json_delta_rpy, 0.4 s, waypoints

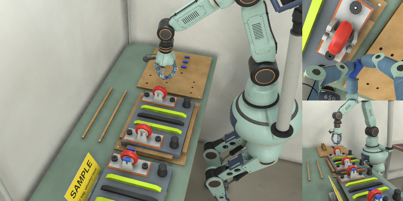R 395 -27 149, 0 -1 -100, -22 -98 1, 20, tips 0 -6 145, 21 11 146, -21 11 146. Base. Camera 384 1141 1074, 5 -73 -68, -100 -7 1

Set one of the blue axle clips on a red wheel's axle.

{"arm": {"position": {"x": 24.1, "y": 60.2, "z": -5.6}, "rotation": {"roll": 0.6, "pitch": -0.4, "yaw": 0.5}, "grip": 0.04, "thumb": {"thumb_x": 0.0, "thumb_y": 3.0, "thumb_z": -1.0}, "index": {"index_x": -8.3, "index_y": -3.8, "index_z": -3.3}, "middle": {"middle_x": 8.3, "middle_y": -4.1, "middle_z": -3.3}}, "base": {"forward": -0.1, "left": -0.4, "turn_left": 0.0}}
